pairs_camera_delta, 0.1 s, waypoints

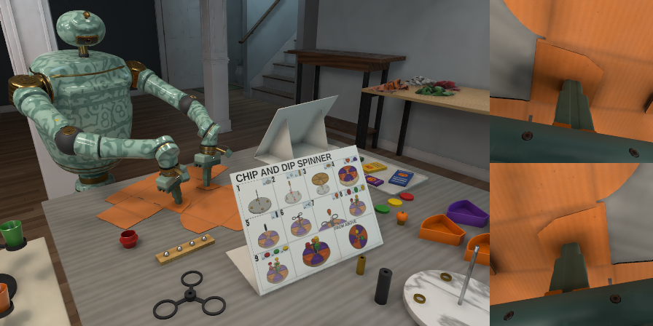R -236 133 1223, 11 85 52, -52 50 -70, 0. L -150 79 1347, -8 97 24, -52 17 -84, 0. Base. Camera 617, -1 -92 -39

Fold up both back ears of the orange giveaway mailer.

R: position x=+2 y=+5 z=+2 rotation rx=-0.1 ry=+0.0 rz=+0.1 | L: position x=+0 y=+6 z=+2 | base forward=+0 left=+0 turn_left=+0.0
